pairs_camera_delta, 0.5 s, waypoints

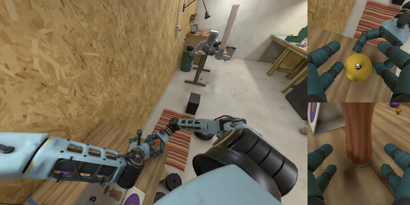R -21 279 612, -74 63 -25, -64 -52 56, 75, tips 19 -46 131, 19 45 131, -19 45 132, -19 -45 131. L -54 204 515, 6 6 100, 100 7 -7, 54, tips 19 35 131, 19 -35 131, -19 -33 131, -19 34 131. Base. Camera 664, 0 -73 -68

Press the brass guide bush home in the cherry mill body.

R: position x=-1 y=+0 z=+0 rotation rx=+0.1 ry=+0.3 rz=+0.3 grip=+1 thumb thumb_x=+0 thumb_y=+0 thumb_z=+0 index index_x=+0 index_y=+0 index_z=+0 middle middle_x=+0 middle_y=+0 middle_z=+0 ring ring_x=+0 ring_y=+0 ring_z=+0 | L: position x=+0 y=+0 z=+0 rotation rx=-0.8 ry=+0.1 rz=-0.2 grip=-30 thumb thumb_x=+0 thumb_y=-17 thumb_z=+0 index index_x=+0 index_y=+16 index_z=+0 middle middle_x=+0 middle_y=+15 middle_z=+0 ring ring_x=+0 ring_y=-15 ring_z=+0 | base forward=+0 left=+0 turn_left=+0.0
